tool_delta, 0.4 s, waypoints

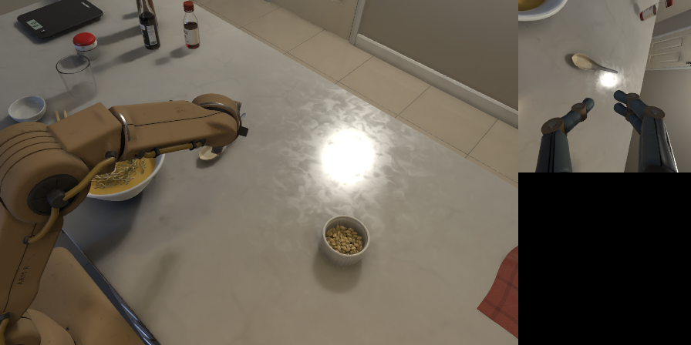R -46 517 529, 1 72 69, 28 -67 69, 25, tips 0 -21 121, 10 18 122, -10 18 122. Camera 693, 2 78 63, 100 -3 0

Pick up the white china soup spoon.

R511523548484496548508t500496501i500505501m500505501
